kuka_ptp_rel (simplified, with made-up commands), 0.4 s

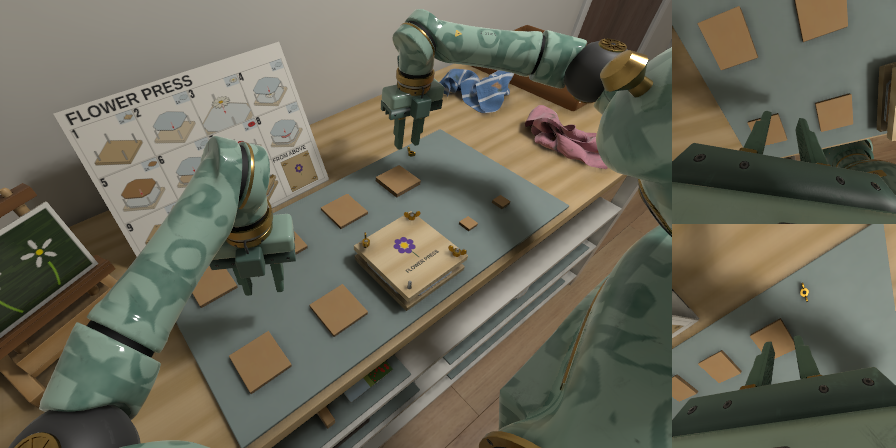R joints 111 33 -89 70 -125 115 18, 642 -232 96, -1 2 -100, -32 -95 -1, 28. L joints 103 43 -76 106 -135 127 -15, 521 197 103, 0 0 -100, -54 -84 0, 36. Torso joints 184. Base. Camera 173 319 595, 55 -41 -73, -63 -78 -3

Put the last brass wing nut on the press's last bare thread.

R: PTP_REL {A1 -2.22, A2 -0.91, A3 -1.92, A4 -12.35, A5 1.28, A6 -4.35, A7 -13.79}
L: PTP_REL {A1 0.00, A2 0.03, A3 0.02, A4 0.05, A5 0.01, A6 0.01, A7 0.02}
